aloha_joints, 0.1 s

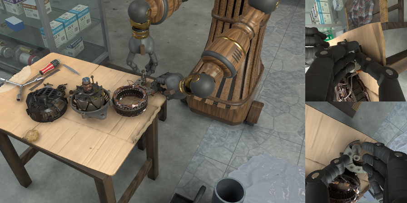R joints 9 -6 95 -6 -104 -127, 495 -196 567, 0 0 -100, -59 81 0, 22, tips 0 -21 145, 23 19 147, 0 19 146, -23 19 147. L joints 36 -14 26 45 -81 -117, 513 -111 526, -30 -79 -54, 20 50 -84, 0, tips 0 7 144, 23 -5 146, 0 -7 147, -23 -8 147. Torso joints 583. Camera 1271 288 1242, -64 -37 -68, -48 88 -2
[0.633, -0.245, 0.447, 0.787, -1.410, -2.037, 0.00, 0.000, 0.007, 0.144, 0.023, -0.005, 0.146, 0.000, -0.007, 0.147, -0.023, -0.008, 0.147, 0.154, -0.112, 1.662, -0.110, -1.815, -2.209, 0.17, 0.000, -0.021, 0.145, 0.023, 0.019, 0.147, 0.000, 0.019, 0.146, -0.023, 0.019, 0.147, 0.583]

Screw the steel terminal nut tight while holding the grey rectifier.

[0.636, -0.245, 0.439, 0.786, -1.407, -2.038, 0.00, 0.000, 0.006, 0.144, 0.023, -0.005, 0.146, 0.000, -0.004, 0.145, -0.023, -0.004, 0.146, 0.155, -0.111, 1.660, -0.109, -1.815, -2.348, 0.17, 0.000, -0.021, 0.145, 0.023, 0.019, 0.147, 0.000, 0.019, 0.146, -0.023, 0.018, 0.147, 0.582]
